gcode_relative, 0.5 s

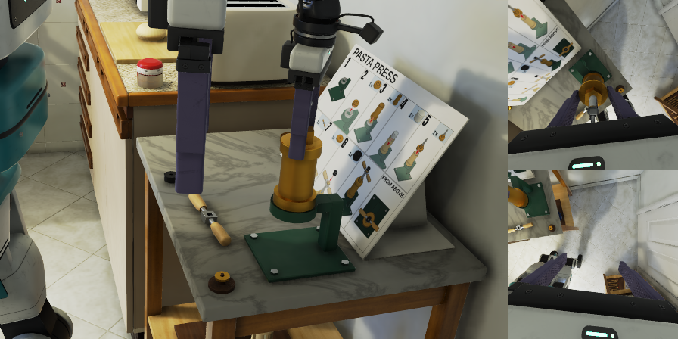R 393 -344 372, 0 0 -100, 0 -100 0, 128. L 552 18 221, 0 0 -100, -27 -96 0, 67. Base. Camera 416 -943 658, 6 89 -45, 100 -3 8

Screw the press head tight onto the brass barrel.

T2 G91 G1 X0.1 Y0.1 Z-1.1 A0.0 B0.0 C-21.8 S78.4
